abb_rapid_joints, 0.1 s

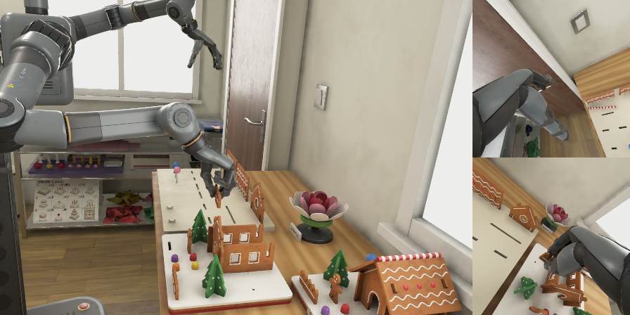R joints -31 53 19 121 42 -57 24, 422 -514 149, 2 0 -100, 97 -25 2, 2, tips 17 38 123, 24 56 124, 6 56 124, -13 42 56. L joints 98 54 -70 88 -104 80 -124, 606 35 428, 0 0 -100, -100 0 0, 96, tips 17 13 122, 29 -106 123, 6 -107 125, -18 -107 121. Torso joints 769. Base. Camera 28 -1312 513, 46 84 -29, 88 -46 8
T_ROB_R: MoveAbsJ [-31.4,53.0,18.5,121.2,42.3,-56.7,24.3], vmax, fine, tool0;
T_ROB_R: g_MoveTo 1.5;
T_ROB_R: Set_thumb [17.1,37.9,123.4];
T_ROB_R: Set_index [24.3,56.3,124.3];
T_ROB_R: Set_middle [5.6,55.5,124.4];
T_ROB_R: Set_ring [-13.5,42.1,56.5];
T_ROB_L: MoveAbsJ [98.1,54.4,-70.3,87.9,-104.1,79.6,-123.7], vmax, fine, tool0;
T_ROB_L: g_MoveTo 96.0;
T_ROB_L: Set_thumb [16.9,12.6,122.0];
T_ROB_L: Set_index [29.1,-106.0,123.5];
T_ROB_L: Set_middle [5.6,-106.9,124.6];
T_ROB_L: Set_ring [-18.0,-107.0,121.0];
Set_torso [769.4];
Set_base [0.0,0.0,0.0];

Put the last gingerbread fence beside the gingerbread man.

T_ROB_R: MoveAbsJ [-42.2,48.2,25.2,128.5,43.4,-55.0,21.2], vmax, fine, tool0;
T_ROB_R: g_MoveTo 0.0;
T_ROB_R: Set_thumb [18.7,47.9,120.3];
T_ROB_R: Set_index [24.1,51.7,122.5];
T_ROB_R: Set_middle [5.6,50.6,122.1];
T_ROB_R: Set_ring [-13.3,41.4,57.0];
